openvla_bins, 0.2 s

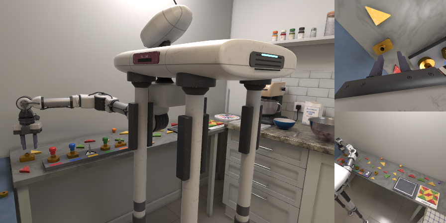R -694 178 1029, -1 98 18, 95 -4 30, 38. Base. Camera 1320, 2 -98 -19

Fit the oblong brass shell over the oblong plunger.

116 136 133 128 128 128 87 128 128 128
